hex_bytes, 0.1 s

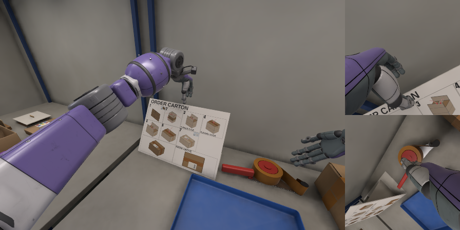R 396 265 357, -89 13 43, 23 96 18, 30, tips 56 103 74, 27 143 97, 4 153 102, -17 145 98. L 70 222 613, 9 99 10, -41 13 -90, 56, tips 15 -12 125, 21 -82 125, 4 -82 125, -12 -83 122. Base. Head 25 27. Camera 525, 0 46 89, 100 0 0

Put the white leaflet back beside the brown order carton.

800800800800800800B148008008008008008008008008008008008008008008008008008006C3800800800800800800800800800800800800800800800800800
